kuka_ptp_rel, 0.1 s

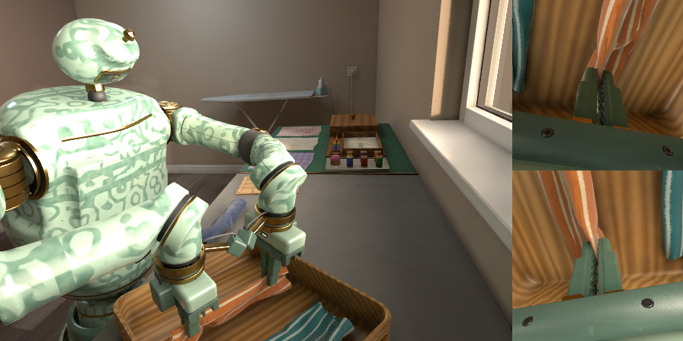R joints 95 53 -84 116 128 -108 35, 453 -208 59, -13 11 -99, 87 -46 -16, 4. L joints 94 -5 -78 62 126 -127 -4, 530 -58 60, -16 3 -99, -89 43 16, 4. Torso joints 199. Base. Camera 742 -538 454, -39 86 -33, 92 39 -8

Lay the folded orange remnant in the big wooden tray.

R: PTP_REL {A1 -0.66, A2 -0.25, A3 0.19, A4 -1.41, A5 0.12, A6 0.21, A7 -1.55}
R: GRIP(5.2)
L: PTP_REL {A1 -0.38, A2 -1.16, A3 0.36, A4 -2.55, A5 -1.31, A6 0.44, A7 -1.79}
L: GRIP(5.5)
